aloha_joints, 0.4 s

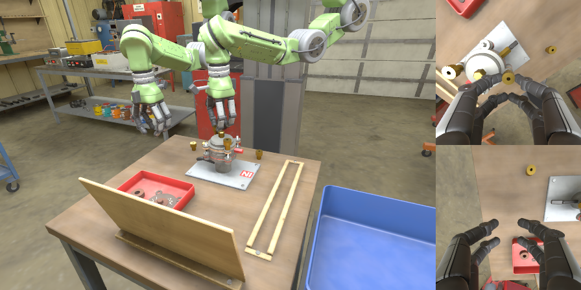R joints 3 -26 71 66 124 144 30, 450 -218 946, 0 1 -100, 0 100 1, 32, tips 18 -24 147, 18 24 147, -18 24 147, -18 -24 147. L joints -38 -36 87 56 129 136 -143, 362 -22 956, 0 0 -100, -64 -77 0, 17, tips 18 16 147, 18 -17 147, -18 -7 143, -18 7 144. Torso joints 783. Base. Camera 973 296 1251, -77 -42 -47, -45 89 -5
[-0.661, -0.629, 1.512, 0.980, 2.253, 2.373, -2.499, 0.13, 0.018, 0.016, 0.147, 0.018, -0.017, 0.147, -0.018, -0.007, 0.143, -0.018, 0.007, 0.144, 0.057, -0.449, 1.234, 1.147, 2.157, 2.507, 0.526, 0.25, 0.018, -0.024, 0.147, 0.018, 0.024, 0.147, -0.018, 0.024, 0.147, -0.018, -0.024, 0.147, 0.783, 0.000, 0.000, 0.000]

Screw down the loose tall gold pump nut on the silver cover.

[-0.637, -0.629, 1.522, 0.951, 2.283, 2.327, -3.006, 0.02, 0.018, 0.008, 0.143, 0.018, -0.005, 0.142, -0.018, -0.006, 0.142, -0.018, 0.006, 0.143, 0.057, -0.444, 1.214, 1.154, 2.170, 2.491, 0.538, 0.25, 0.018, -0.024, 0.147, 0.018, 0.024, 0.147, -0.018, 0.023, 0.146, -0.018, -0.023, 0.146, 0.788, 0.000, 0.000, 0.000]
